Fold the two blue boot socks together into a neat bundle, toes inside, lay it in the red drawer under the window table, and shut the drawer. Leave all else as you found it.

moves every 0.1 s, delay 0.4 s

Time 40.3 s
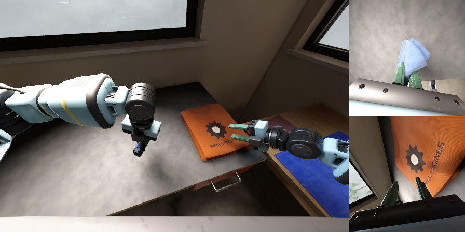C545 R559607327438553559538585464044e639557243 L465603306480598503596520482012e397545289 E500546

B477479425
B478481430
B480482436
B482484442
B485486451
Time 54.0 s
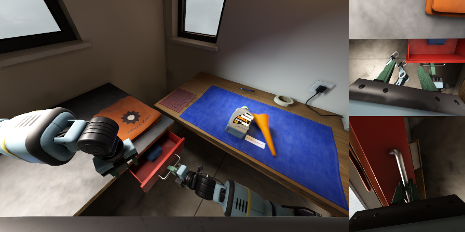C545 R485661309431551551541586469012e590617250 L453616287500600500577500563060e377555274 E500546

R479505518
R488505511
hold
hold
hold
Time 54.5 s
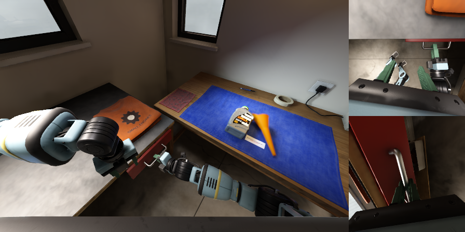C545 R467661323430551550541586469012e572616262 L453616287500600500577500563060e377555274 E500546

hold
R495504506
R493504507
hold
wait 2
R496504505501500499533
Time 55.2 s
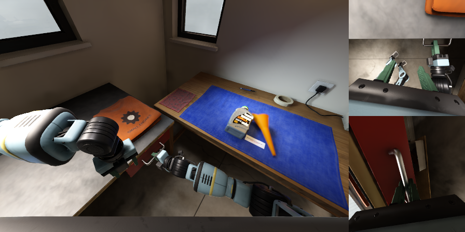C545 R465661324431552550541586468012e571616262 L453616287500600500577500563060e376555275 E500546

R498504503
hold
R503499498
R508490494
R517487487
R525482481
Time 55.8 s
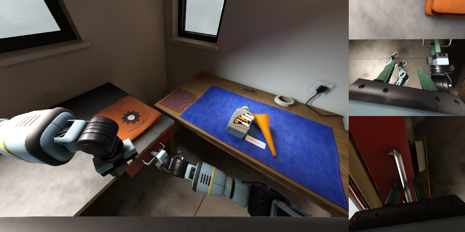C545 R466662324432553551542585468044e571616261 L453616286500600500578500563060e377555274 E500546

R531478477
R533475475
R530476475
R518485485
R506495495
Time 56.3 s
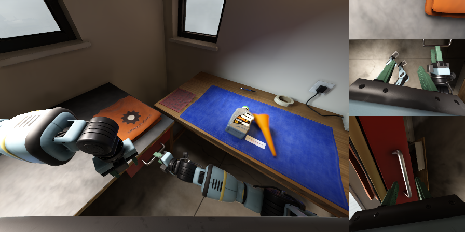C545 R476654317432552551542585469045e584616257 L453616287500600500577500563060e377555274 E500546

hold
hold
R500501500
hold
hold
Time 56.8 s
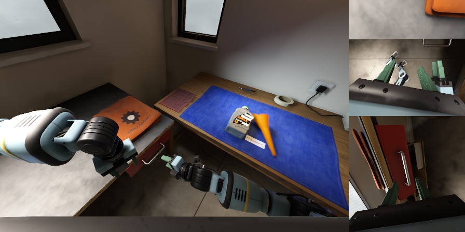C545 R484647310432552551542585469045e594614253 L453616286500600500577500563060e377555274 E500546

hold
hold
hold
hold
hold
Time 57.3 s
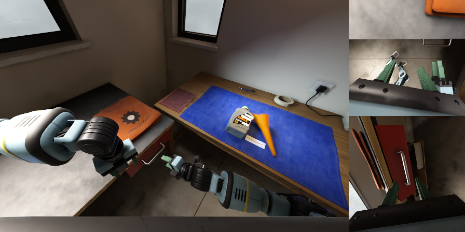C545 R484647310432552551542585469045e594614253 L453616287500600500577500563060e377555274 E500546

hold
hold
hold
hold
hold
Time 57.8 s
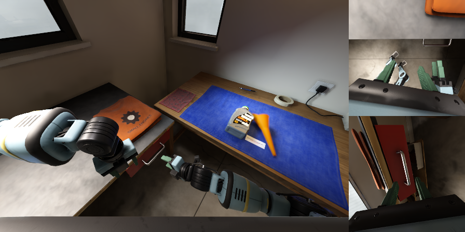C545 R484647310432552551542585469045e594614253 L453616287500600500577500563060e377555274 E500546

done
